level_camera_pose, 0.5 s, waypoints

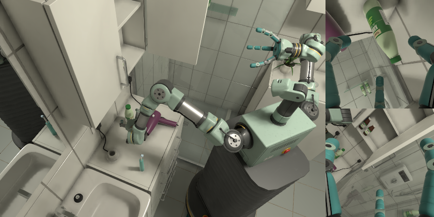R 413 626 805, -99 7 15, 11 -41 91, 142, tips 0 -82 147, 71 41 147, -71 41 147. L -140 1139 766, -17 57 80, -98 0 -21, 110, tips 0 62 147, 54 -31 147, -55 -31 146. Camera 2144, 3 80 60, 100 -3 0
R603657451401507515511459591142t500500500i500500500m500500500 L465785442483557580402500479110t500500500i500500500m500500500

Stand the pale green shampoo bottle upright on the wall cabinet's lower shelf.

R603657452401507515511459591142 L459797462482551584402500479110t500501500i500500499
